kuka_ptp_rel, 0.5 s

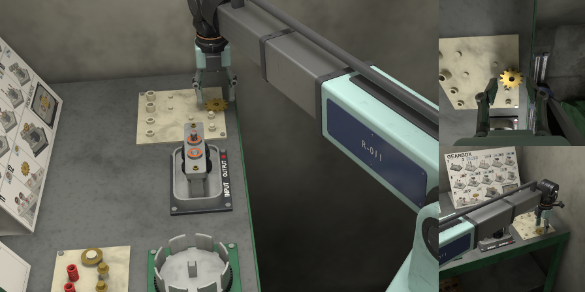R joints 29 84 162 161 0 -84 24, 729 -384 42, 0 0 -100, -80 -60 0, 56. Torso joints 715. Base. Camera -43 654 934, 47 -63 -62, -83 -56 -5

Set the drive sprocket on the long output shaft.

PTP_REL {A1 0.01, A2 -1.38, A3 0.9, A4 0.9, A5 0.00, A6 1.39, A7 -0.01}
